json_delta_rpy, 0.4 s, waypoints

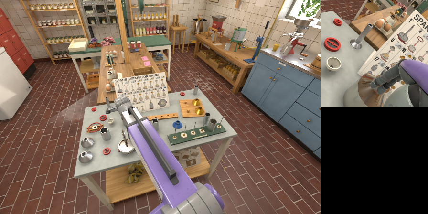R 708 -55 157, 0 -1 -100, 96 -28 0, 62, tips 15 9 122, 24 86 123, 6 86 123, -9 31 78, -18 32 70. Base. Camera 25 123 833, 61 -43 -67, -57 -82 0

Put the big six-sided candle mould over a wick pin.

{"arm": {"position": {"x": 26.6, "y": 146.9, "z": -32.4}, "rotation": {"roll": 0.5, "pitch": -0.2, "yaw": 10.3}, "thumb": {"thumb_x": 0.0, "thumb_y": -0.2, "thumb_z": 0.0}, "index": {"index_x": 0.0, "index_y": -0.1, "index_z": 0.0}, "middle": {"middle_x": 0.0, "middle_y": 0.2, "middle_z": 0.0}, "ring": {"ring_x": -0.9, "ring_y": -0.1, "ring_z": -0.2}, "little": {"little_x": 0.5, "little_y": 0.2, "little_z": 0.4}}}
